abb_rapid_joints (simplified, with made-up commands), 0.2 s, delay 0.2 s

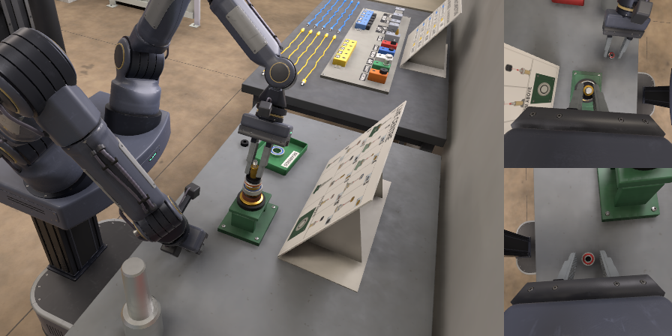R joints 8 40 -3 114 24 30 58, 409 -141 18, 0 50 -87, 100 0 0, 44. L joints -32 40 -26 91 33 54 82, 497 5 165, 0 -50 -87, -100 0 0, 17. Torso joints 482. Base. Camera 715 -659 747, -25 73 -64, 92 38 8
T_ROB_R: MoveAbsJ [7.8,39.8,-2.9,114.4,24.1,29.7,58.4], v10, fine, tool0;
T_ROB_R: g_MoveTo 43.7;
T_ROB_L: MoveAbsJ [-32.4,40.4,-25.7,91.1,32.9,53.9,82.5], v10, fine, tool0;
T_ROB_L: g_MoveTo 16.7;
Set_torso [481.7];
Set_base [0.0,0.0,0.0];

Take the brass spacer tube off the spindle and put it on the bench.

T_ROB_R: MoveAbsJ [4.9,35.2,-4.4,114.9,23.0,33.4,61.5], v150, fine, tool0;
T_ROB_R: g_MoveTo 53.7;
T_ROB_L: MoveAbsJ [-34.1,38.3,-26.7,89.3,31.2,57.3,85.4], v150, fine, tool0;
T_ROB_L: g_MoveTo 0.3;
Set_base [0.0,0.1,0.0];
